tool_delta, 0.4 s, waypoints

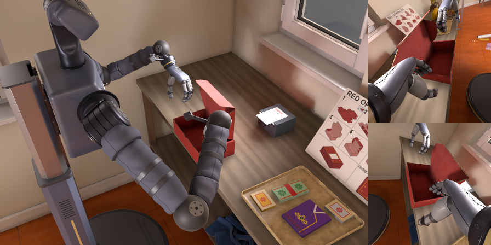R 43 894 995, -21 97 7, 20 -3 98, 90, tips 15 -6 124, 21 99 125, 4 99 125, -12 100 122, -27 97 106. L -69 902 1289, -11 95 -29, -88 5 48, 52, tips 15 -14 124, 21 -81 125, 4 -82 125, -12 -82 122, -28 -84 110. Base. Camera 1808, -3 63 78, 100 5 0

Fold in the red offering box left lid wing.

R529561538501455461499t500501500i500500500m500500500r500499500l499503499 L447519466520547465502t500501500i500499500m500501500r500499500l500500500 B500500500
